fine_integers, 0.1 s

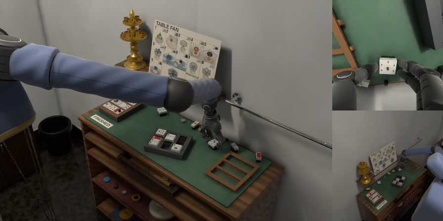R 866 -547 52, 22 -3 -98, 23 97 3, 50, tips 0 -36 176, 15 36 178, -15 37 177. Base. Camera -388 -1335 1238, 62 55 -56, 66 -75 -1
86623,-54746,5189,3454,29009,-2,5002,0,-3604,17567,1517,3620,17757,-1517,3675,17732,0,0,0

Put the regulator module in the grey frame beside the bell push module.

86672,-54717,4786,3447,28977,-1,5102,0,-3804,17667,1517,3720,17857,-1517,3662,17779,-4,0,-3
